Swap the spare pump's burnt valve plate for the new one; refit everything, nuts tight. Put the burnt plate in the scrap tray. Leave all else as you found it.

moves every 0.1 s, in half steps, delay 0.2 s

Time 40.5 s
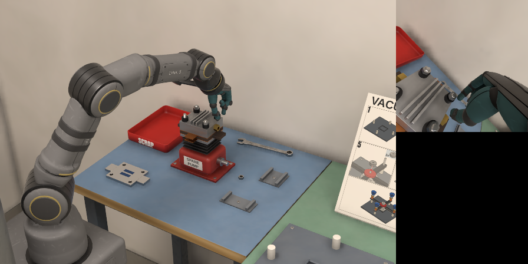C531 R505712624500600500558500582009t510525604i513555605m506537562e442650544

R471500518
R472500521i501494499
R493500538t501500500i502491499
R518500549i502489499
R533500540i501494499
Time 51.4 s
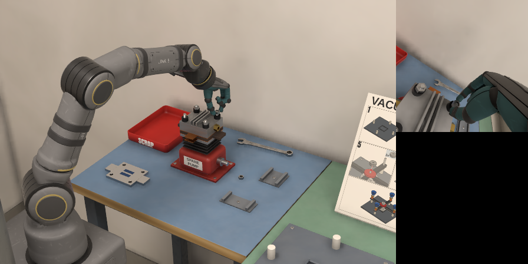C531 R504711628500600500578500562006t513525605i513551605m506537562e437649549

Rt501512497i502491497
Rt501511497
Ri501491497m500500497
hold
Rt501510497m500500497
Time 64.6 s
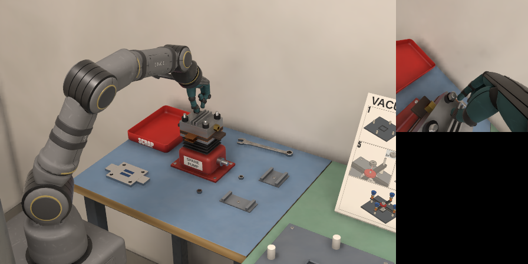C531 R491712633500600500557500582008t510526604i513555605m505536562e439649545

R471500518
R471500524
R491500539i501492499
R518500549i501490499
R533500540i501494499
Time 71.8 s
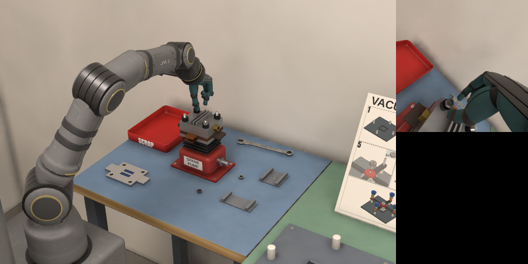C531 R494711636500600500558500582012t513522605i513555605m505536562e442650546

R474500512t503499501
R472500517
R473500523
R491500539i502491499
R518498549i502490499
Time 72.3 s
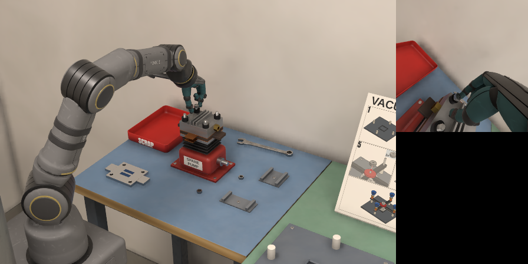C531 R489711634500600500558500582014t512523604i511562606m505536562e438648544

R533500540
R535502519i500499500
R530500498i499502500
R529498487
R529500482t496503499
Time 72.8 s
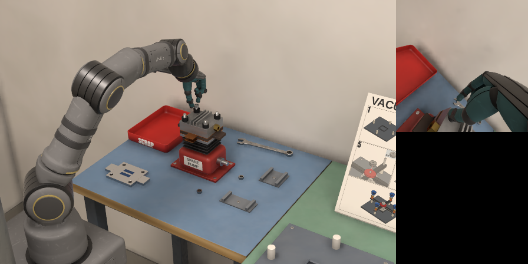C531 R490711641500600499557501582011t514522605i513553605m505536562e443651549

R530500478
R510500463t492508498
R487498451t492511497
R469500459t497506498
R467500480t501501500
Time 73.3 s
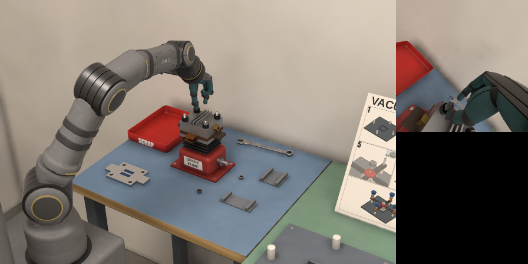C531 R494711638500600500557500582014t513520605i513555605m505536562e444651547

R472502502t503498501
R475500513
R471500519
R470500522500502500500
R483500525500516500500i501492499
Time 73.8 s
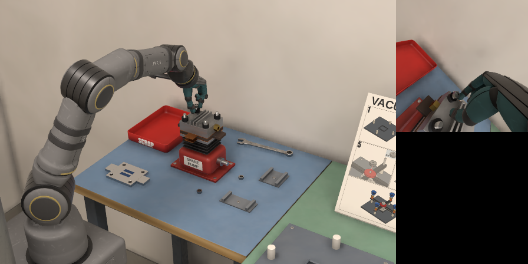C531 R490711633500600500558500582011t512524604i512559606m505536562e438648544

R502500528500532500500i501492499
R522498519500544500500
R532498503500548500500i500499500
R529496491500536500500i500501500
R517498490500522500500
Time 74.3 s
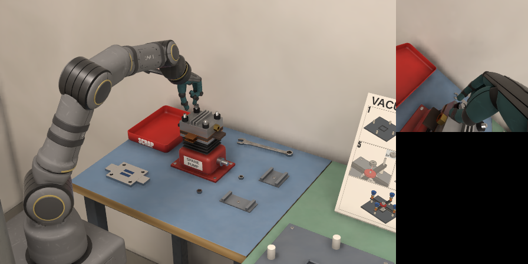C531 R487711638500600500567500574010t513523604i513554605m505536562e437648549

hold
Ri500501500
hold
hold
Rt500504500i500496500
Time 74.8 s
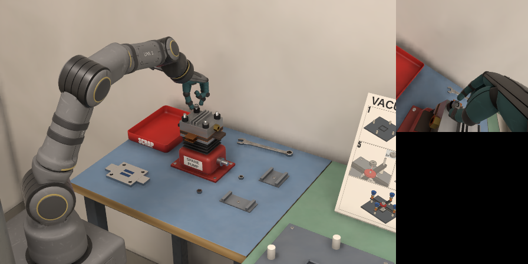C531 R490711637500600500579500562010t513523604i513555605m505536562e436648551

hold
Rt500504500
Rt500504500i500496500
Rt500499500i500496500
Rt500502499i500498499
Rt501507498i501494498m500500498
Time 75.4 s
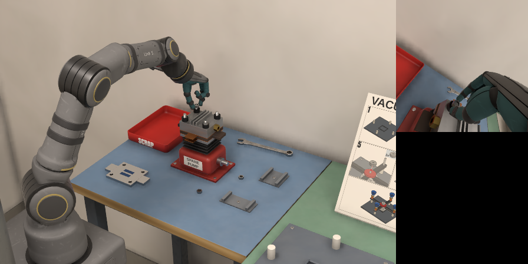C531 R490711637500600500579500562005t513526604i513552605m505536562e436648551

Rt501512497i501492497m500500497
Rt501510497
Rt501510497i502491497m500500497
Rm500500497
R503498501
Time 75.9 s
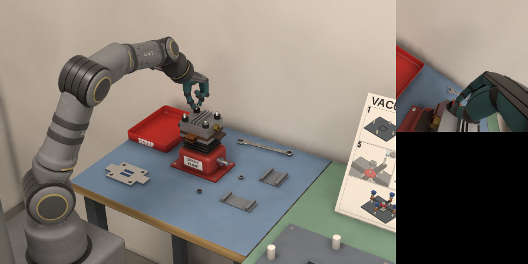C531 R490711637500600500579500562002t513528604i513550605m505537560e436648551

R503498501500492500500i501491497m500500497
R501498502500476500500
R500498500500462500500e523506479
R500498500500454500500m500500498
R502498499500450500500
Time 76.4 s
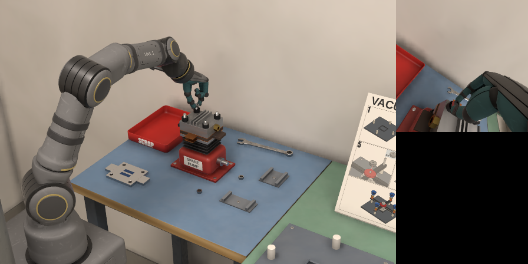C531 R491711637500600500576500565002t513528604i514549605m505537556e436648550

R503496501500448500500
R502496499501448502500m500501498
R500496500501448502500
R502494499503452501500
R502492499502454499500
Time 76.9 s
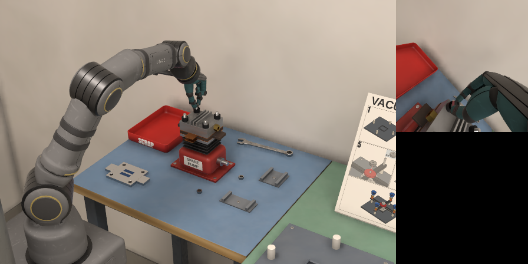C531 R490711637500600499551501586002t513528604i514549605m505537554e443651546

R502488499502462499500
R500484500500472500500
R499480494500482500500
R497474479
R496476451
